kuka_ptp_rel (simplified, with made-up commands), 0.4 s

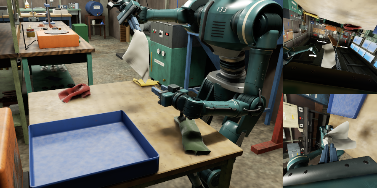R joints 84 48 -65 100 124 -74 24, 443 -81 365, -9 76 -65, 44 -55 -70, 5. L joints 4 6 6 99 95 -87 103, 413 84 149, 14 -99 1, 99 14 0, 36. Torso joints 433. Base. Camera 873 958 518, -37 -85 -37, -92 40 2

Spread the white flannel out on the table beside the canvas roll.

R: PTP_REL {A1 1.02, A2 -3.17, A3 -1.61, A4 -6.28, A5 4.18, A6 -5.44, A7 -9.57}
R: GRIP(5.2)
L: PTP_REL {A1 0.01, A2 -0.39, A3 0.32, A4 -0.25, A5 -0.32, A6 -0.40, A7 -0.23}
SET_torso({t1 1.4})
